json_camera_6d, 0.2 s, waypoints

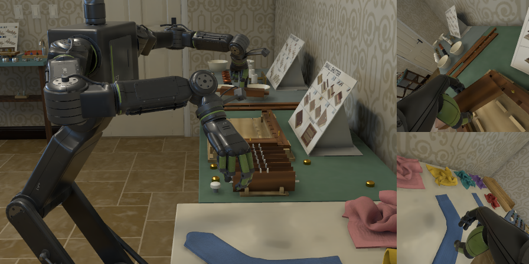R 81 108 1098, 2 95 30, 57 23 -79, 32, tips 15 24 124, 24 70 125, 6 70 125, -10 40 67, -21 39 59. L 180 -173 2014, -3 96 29, -16 28 -95, 44, tips 15 -17 124, 24 -76 125, 7 -76 126, -10 -43 56, -22 -41 51. Base. Camera 588, -2 -95 -30
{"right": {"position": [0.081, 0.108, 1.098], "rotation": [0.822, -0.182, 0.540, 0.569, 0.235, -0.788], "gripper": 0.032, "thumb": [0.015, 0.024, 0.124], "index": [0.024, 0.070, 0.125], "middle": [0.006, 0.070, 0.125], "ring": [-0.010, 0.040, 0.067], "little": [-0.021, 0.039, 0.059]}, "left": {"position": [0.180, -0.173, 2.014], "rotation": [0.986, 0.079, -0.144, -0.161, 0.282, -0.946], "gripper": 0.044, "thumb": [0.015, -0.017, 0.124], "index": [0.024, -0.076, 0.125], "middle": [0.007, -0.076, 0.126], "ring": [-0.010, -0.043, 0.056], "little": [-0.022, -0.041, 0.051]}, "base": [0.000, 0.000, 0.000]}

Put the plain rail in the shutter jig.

{"right": {"position": [0.081, 0.108, 1.097], "rotation": [0.822, -0.182, 0.539, 0.569, 0.235, -0.788], "gripper": 0.031, "thumb": [0.015, 0.024, 0.124], "index": [0.024, 0.070, 0.125], "middle": [0.006, 0.070, 0.125], "ring": [-0.010, 0.040, 0.066], "little": [-0.021, 0.039, 0.060]}, "left": {"position": [0.182, -0.162, 2.059], "rotation": [0.999, 0.046, -0.027, -0.039, 0.295, -0.955], "gripper": 0.029, "thumb": [0.018, -0.049, 0.115], "index": [0.022, -0.059, 0.121], "middle": [0.006, -0.060, 0.121], "ring": [-0.010, -0.044, 0.055], "little": [-0.021, -0.041, 0.051]}, "base": [0.000, 0.000, 0.000]}
